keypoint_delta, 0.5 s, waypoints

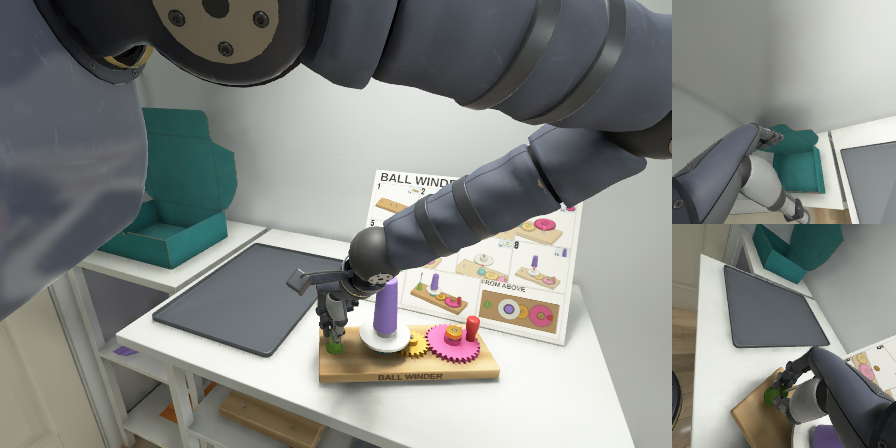R -5 412 503, 0 100 0, -41 0 91, 7, tips 15 35 124, 24 54 125, 7 60 125, -10 43 56, -22 42 51. L -323 -72 787, 0 100 0, 1 0 -100, 96, tips 15 12 123, 21 -106 124, 4 -106 125, -13 -107 122, -28 -104 102. Camera 476, 0 39 92, 100 0 0

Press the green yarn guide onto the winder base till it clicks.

R500500500503500494497500506t500496500i500504500m500505500r500500500l500500500 L499500499
